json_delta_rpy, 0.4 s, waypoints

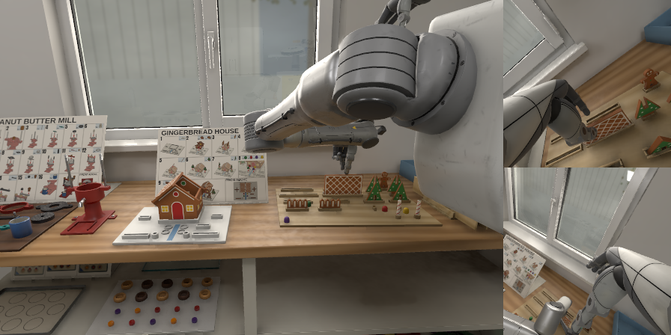R 539 -55 1395, 17 28 -94, 98 4 19, 104, tips 9 -10 133, 25 112 135, 7 113 135, -11 113 131. L 673 -25 970, 5 0 -100, -99 11 -5, 15, tips 15 -28 134, 16 -73 136, 7 -47 80, -11 -44 72. Base. Camera -309 477 1281, 95 -15 -27, -16 -99 -2

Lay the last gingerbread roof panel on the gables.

{"right": {"position": {"x": 0.1, "y": -0.5, "z": -0.1}}, "left": {"position": {"x": 0.0, "y": 1.9, "z": -1.1}, "grip": 0.14, "thumb": {"thumb_x": 0.0, "thumb_y": 0.9, "thumb_z": -0.4}, "index": {"index_x": 0.0, "index_y": 0.6, "index_z": -0.5}, "middle": {"middle_x": -0.2, "middle_y": -0.3, "middle_z": -0.5}, "ring": {"ring_x": 0.0, "ring_y": 0.8, "ring_z": -0.5}}, "base": {"forward": 0.2, "left": -0.2, "turn_left": 0.0}}
